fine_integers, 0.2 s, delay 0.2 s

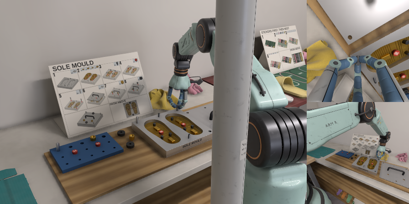R 589 -256 71, -1 1 -100, -48 88 1, 8, tips 0 -11 147, 10 5 147, -12 6 146. Base. Camera -297 527 657, 73 -53 -44, -58 -82 3
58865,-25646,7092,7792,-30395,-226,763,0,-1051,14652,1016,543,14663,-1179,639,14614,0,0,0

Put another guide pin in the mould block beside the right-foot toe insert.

58890,-25616,7644,8079,-30404,-266,1734,0,-1451,14652,1500,798,14595,-1479,839,14614,-6,-20,0
